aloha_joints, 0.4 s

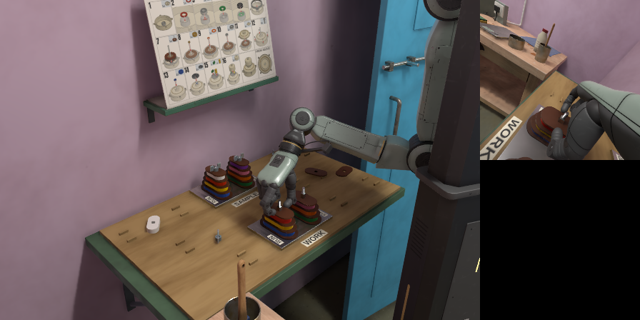R joints -55 -8 113 41 -89 -54, 153 371 78, -17 3 -99, -45 89 10, 23, tips 22 28 129, 23 86 131, 8 54 76, -14 52 67. Torso joints 778. Base. Camera -804 756 777, 85 -25 -46, -29 -96 -2
[-0.962, -0.134, 1.976, 0.710, -1.547, -0.948, 0.20, 0.022, 0.028, 0.129, 0.023, 0.086, 0.131, 0.008, 0.054, 0.076, -0.014, 0.052, 0.067, 0.778, 0.000, 0.000, 0.000]

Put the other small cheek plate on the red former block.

[-0.957, -0.136, 1.973, 0.719, -1.542, -0.956, 0.21, 0.022, 0.027, 0.129, 0.023, 0.087, 0.131, 0.008, 0.054, 0.076, -0.014, 0.052, 0.067, 0.778, 0.000, 0.000, 0.000]
